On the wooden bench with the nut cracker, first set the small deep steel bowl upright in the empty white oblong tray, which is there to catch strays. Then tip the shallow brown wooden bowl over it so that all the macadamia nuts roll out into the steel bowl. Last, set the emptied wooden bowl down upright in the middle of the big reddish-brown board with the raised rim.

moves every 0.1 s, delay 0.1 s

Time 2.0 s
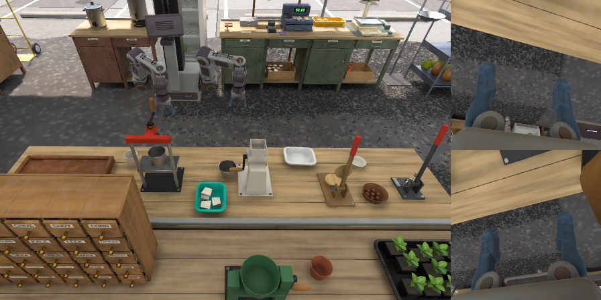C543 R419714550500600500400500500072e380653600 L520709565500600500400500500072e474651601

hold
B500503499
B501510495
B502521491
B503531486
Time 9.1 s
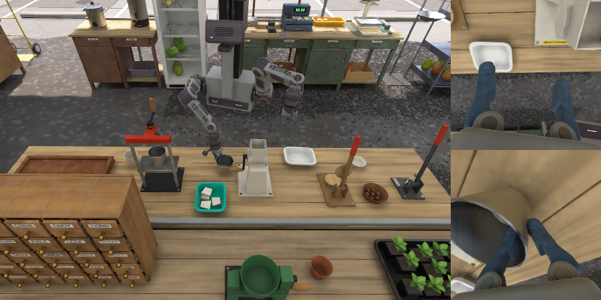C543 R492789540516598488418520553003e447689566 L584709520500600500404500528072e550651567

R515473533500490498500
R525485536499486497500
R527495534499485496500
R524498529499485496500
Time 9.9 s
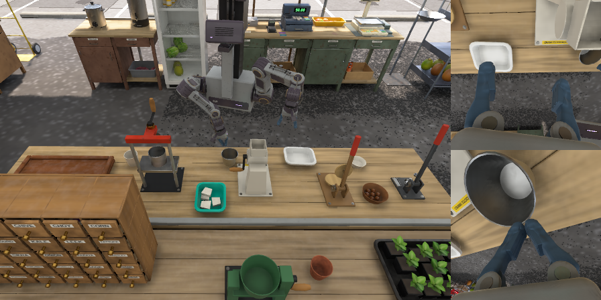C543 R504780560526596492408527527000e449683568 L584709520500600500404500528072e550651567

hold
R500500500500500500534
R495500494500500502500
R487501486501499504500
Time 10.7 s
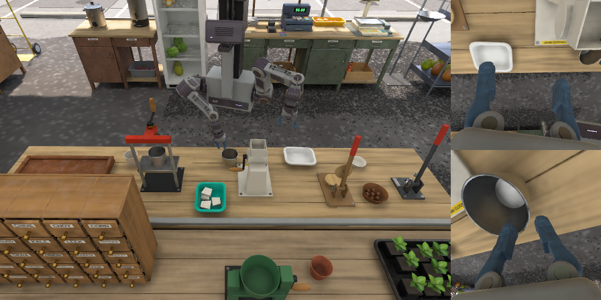C543 R497783553520598495405520524032e449684567 L584709520500600500404500528072e550651567

R502527496
R506531498
R505528499
R504522499
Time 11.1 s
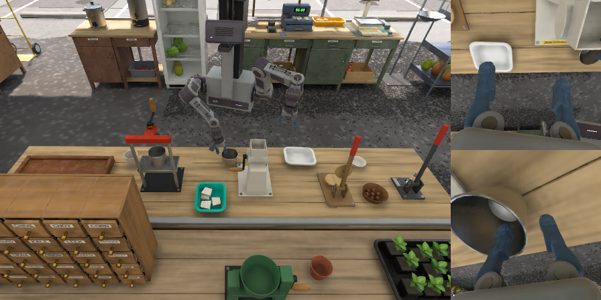C543 R498793552518598496405519523034e453692564 L584709520500600500404500528072e550651567

R503514500
hold
hold
R500500500500500500466
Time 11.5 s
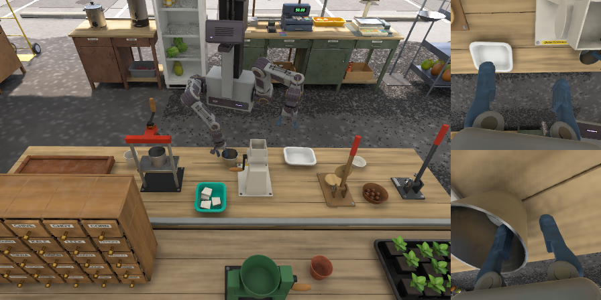C543 R499797552519598495405519523034e454695563 L584709520500600500404500528072e550651567

hold
hold
hold
hold
hold
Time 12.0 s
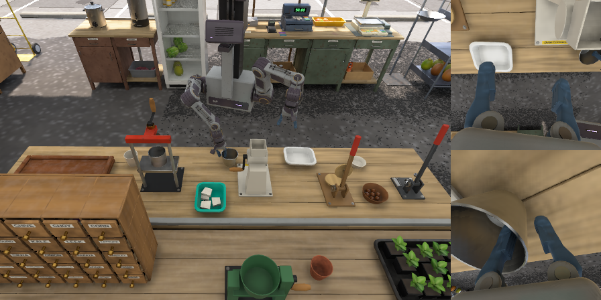C543 R499797552519598495405519523014e454695563 L584709520500600500404500528072e550651567

hold
hold
hold
hold
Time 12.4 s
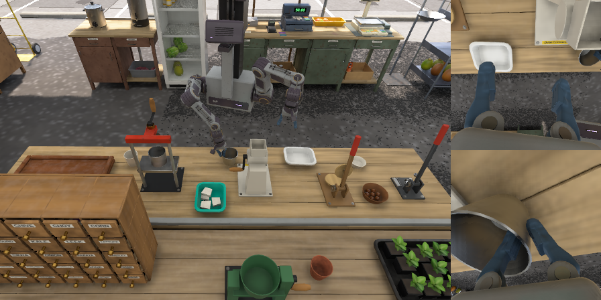C543 R499797552518598495405519523003e454695563 L584709520500600500404500528072e550651567

hold
hold
R500483501
R501467503
R505459509500499498500
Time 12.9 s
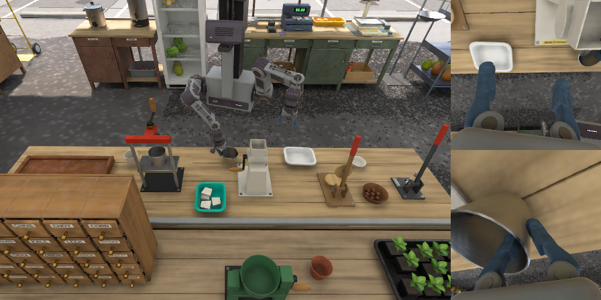C543 R499792552518598495405519523003e453690564 L584709520500600500404500528072e550651567

R509462517500498496500
R515474522499496494500
R517487522499495493500
R513496515
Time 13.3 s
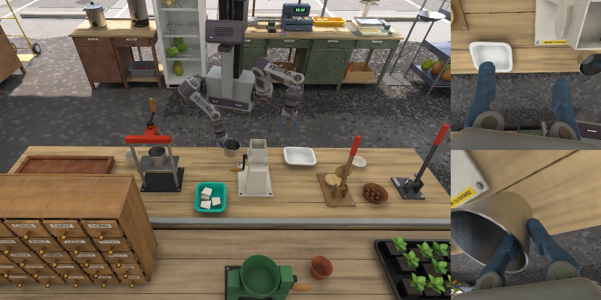C543 R504781559524597495405525519002e451683567 L584709520500600500404500528072e550651567

R507499507500498497500
hold
hold
hold
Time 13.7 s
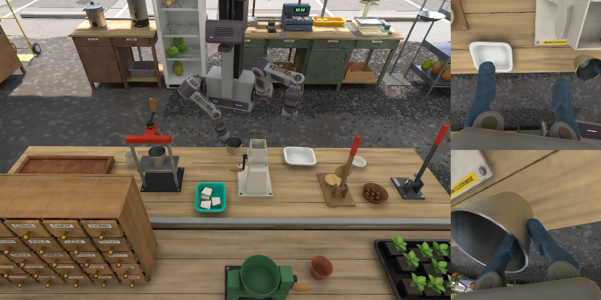C543 R505781561527596495405527518002e451683567 L584709520500600500404500528072e550651567

B500503502
B501510507
B501521515
B501532522
B501542529
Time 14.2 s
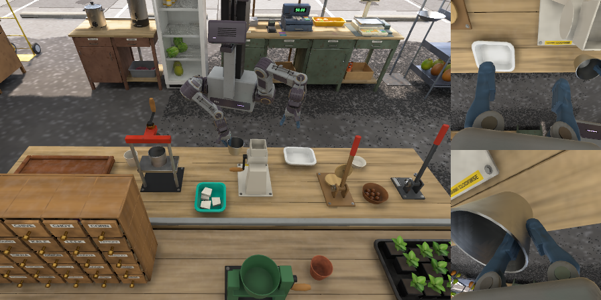C543 R513781558527596496405527515002e461683562 L592710520500600500403500525072e560651566

B501550535
B501557540
B501562543
B501564545
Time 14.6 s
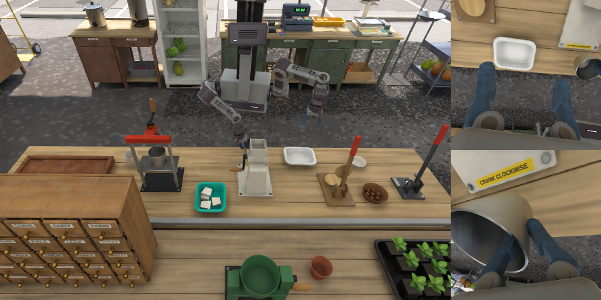C543 R542781552527596499404527504002e492683549 L625709523500600500401500514072e590651566

B501565545
B501564545
B501561543
B501555539
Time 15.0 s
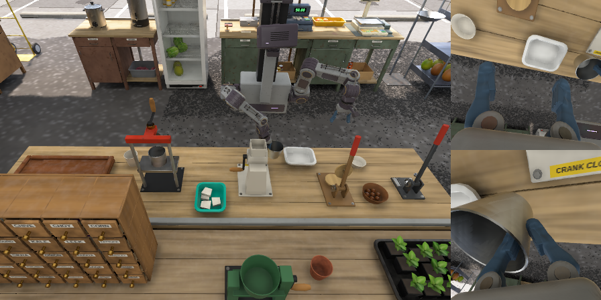C543 R579781549527596503404527490002e530683540 L666709532500600500400500500072e624651569

B501549534
B501541529
B501531522
B501520515
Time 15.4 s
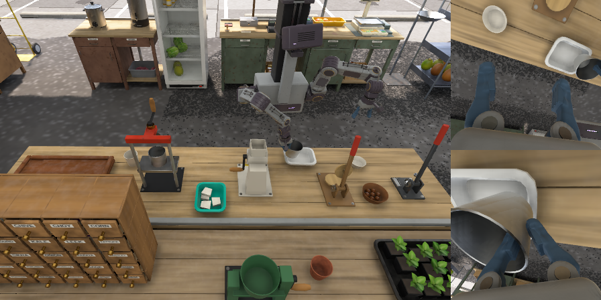C543 R606781551527596506406527481002e555683536 L694709542500600500400500490072e646651574

B501510507
hold
hold
hold
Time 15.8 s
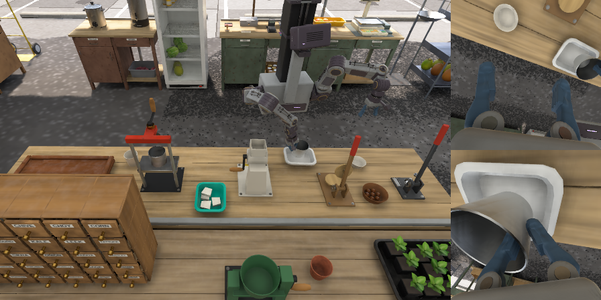C543 R611781551527596506406527479002e558683536 L699709544500600500401500488072e649651575

hold
hold
hold
R509508505501500498500
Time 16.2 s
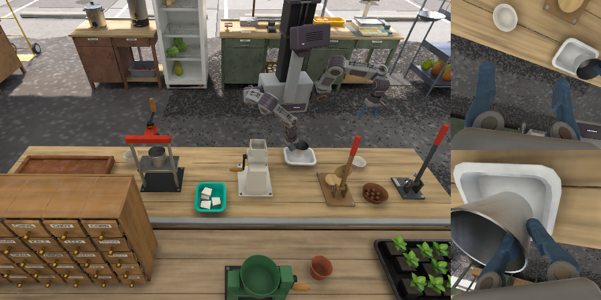C543 R611781551527596506406527479002e558683536 L699709544500600500401500488072e649651575

R516518508501500497500
R515527508501500497500
R507530504
R501528501
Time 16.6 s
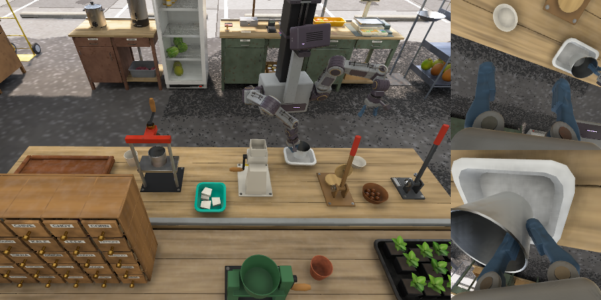C543 R615788553529595507407530480002e563691535 L699709544500600500401500488072e649651575

R500522500
R500512500
hold
hold
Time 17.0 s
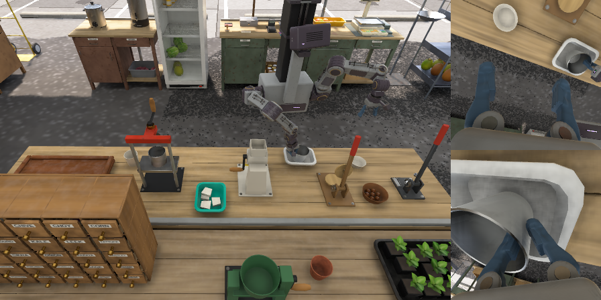C543 R615796553530595507407530480002e565696534 L699709544500600500401500488072e649651575

hold
hold
R500500500500500500520
hold
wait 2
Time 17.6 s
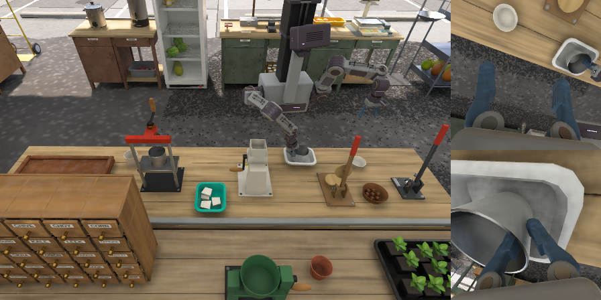C543 R615796553530595507407530480009e565696534 L699709544500600500401500488072e649651575

hold
hold
hold
hold
R496484499 L502510496500495502460
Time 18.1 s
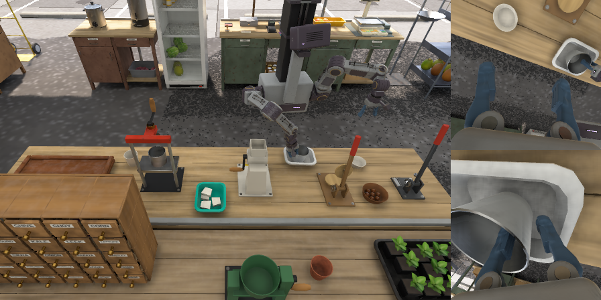C543 R615796553530595507407531480026e565696534 L699709544500600500401500488072e649651575

R492466498 L505521492499489504460
R492451497500503500500 L508531488499484506460
R497445497500507500500 L509535486498481506460
R502448498500513500500 L509537484498480506500
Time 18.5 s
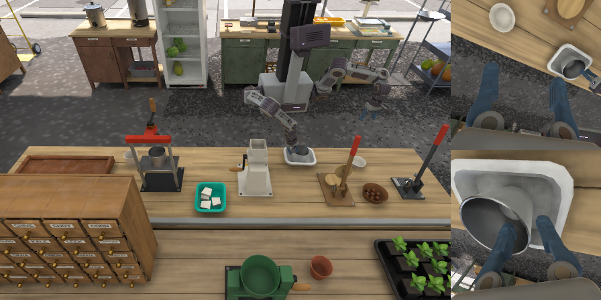C543 R613783553530595506407531482026e558683536 L701717541495600499403495475054e655654571

R506454497500518500500 L510537484497480506500
R507460496500521500500 L510538483496480506500
R508464496500522500500 L511538483496480506500
R508467496500522500500 L510538482495479506500
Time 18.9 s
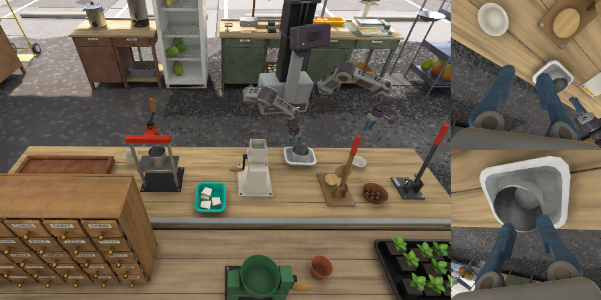C543 R615766551531595499405531503026e555672541 L704731535488599494414486452027e664658567

R508470497501521500500 L511538482495479506500
R507474497501518500500 L511537482494479505500
R505479498500514500500 L511537481494480505500
R503487498500508500500 L511537480494480504500
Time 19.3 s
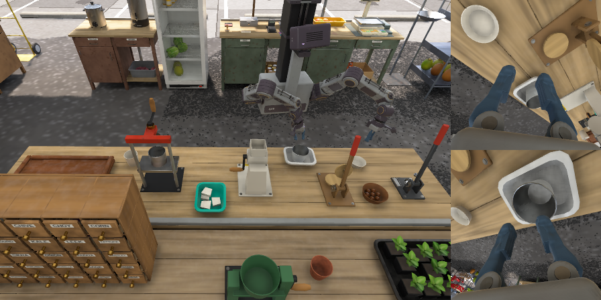C543 R617756550530595492409531526026e555666545 L708745529483597484430477432027e674664564

L512538479494479504500
R501499500500501500500 L513538478493479504500
L513537477493479504500
L513537476492479503500
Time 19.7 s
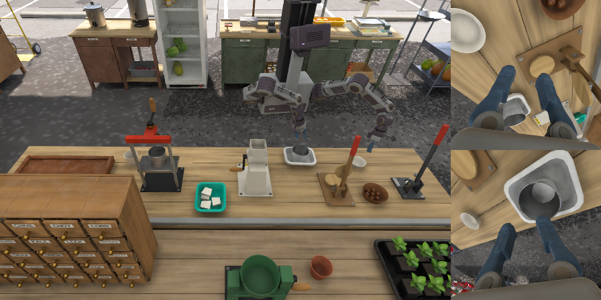C543 R618753550529595491410531531026e555665546 L712759521483595473451468419027e682673561

L513537476492479502500e515529491
L513537476492479502500
L512537478492480501500
L511536481492481501500
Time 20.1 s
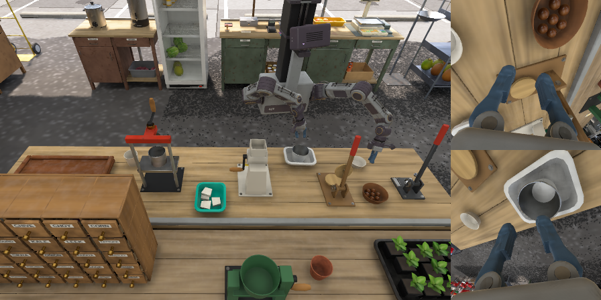C543 R618753550529595491410531531026e555666546 L717773512488591461474460412027e688684558

L510534484493482500500
L507531489494484500500
L505525493495487500500
L502516496496492500500
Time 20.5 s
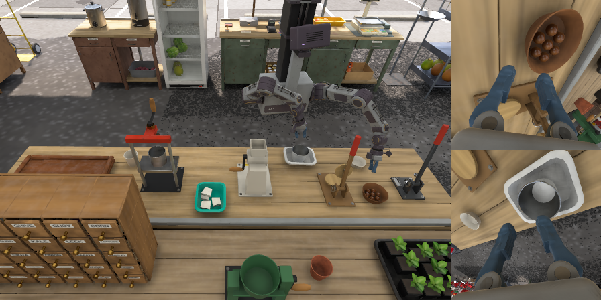C543 R618753550529595491410531531026e555666546 L720785507496588453493453412027e690693557

hold
hold
L501500500
hold
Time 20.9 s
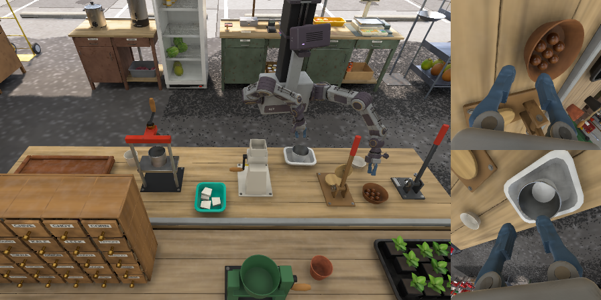C543 R618753550529595491410531531026e555666546 L721788506498587450498450413027e691694557

L500502499
L501513492
L501525484
L501532481
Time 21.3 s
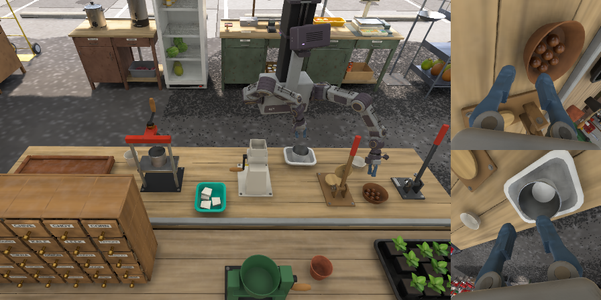C543 R618753550529595491410531531026e555666546 L721792504498587450498450413027e691699556

L500533481
L500528484
L500522488
L500513493499499499500
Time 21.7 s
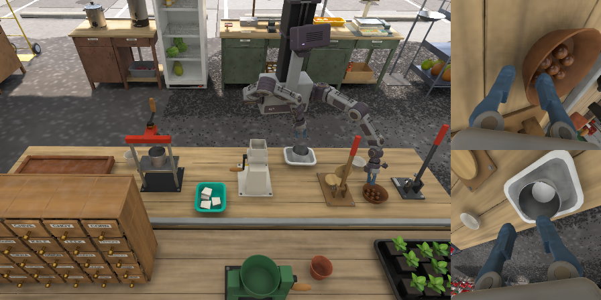C543 R618753550529595491410531531026e555666546 L721802497498587451498451413027e692713555

hold
hold
L500500500500500500474
hold
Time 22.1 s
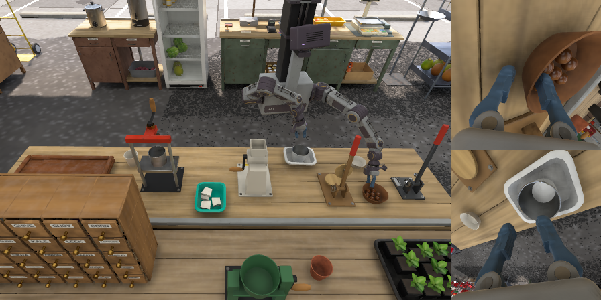C543 R618753550529595491410531531026e555666546 L721804497499587450498450413026e691714555

hold
hold
hold
hold
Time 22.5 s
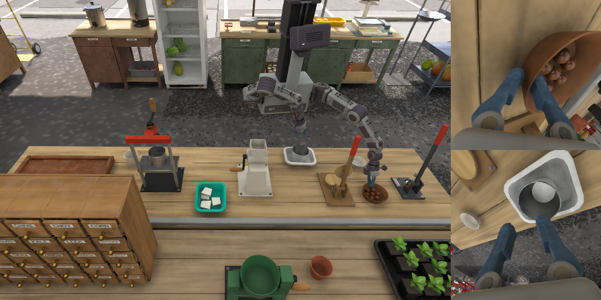C543 R618753550529595491410531531026e555666546 L721804497499587450498450413005e691714555

hold
hold
hold
hold
